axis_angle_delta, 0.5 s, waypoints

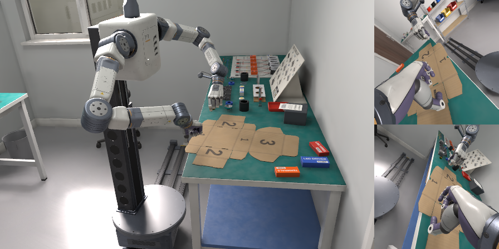R 356 -175 68, 1 8 -100, 9 99 8, 29, tips 16 16 107, 16 77 108, 6 44 74, -10 40 66, -21 39 60. L 377 158 74, 0 -9 -100, -5 100 -9, 29, tips 16 -17 107, 16 -77 108, 6 -44 74, -10 -40 66, -21 -39 60. Base. Camera 769 -1355 764, -30 84 -44, 95 31 -6

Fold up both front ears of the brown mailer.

right position: 0.0 1.4 -4.6; rotation: 0.05 0.05 1.00 3.6; gripper: 2.9; thumb: -0.1 -0.1 0.1; index: 0.0 0.0 0.0; middle: 0.0 0.0 0.1; ring: 0.0 0.0 0.0; little: 0.0 0.0 0.0
left position: -1.2 1.1 -5.3; rotation: -0.03 -0.03 -1.00 4.2; gripper: 2.9; thumb: 0.0 0.0 0.0; index: 0.0 0.0 0.0; middle: 0.0 0.1 0.0; ring: -0.1 0.0 0.0; little: 0.0 0.0 0.0
base: 0.0 0.0 0.0
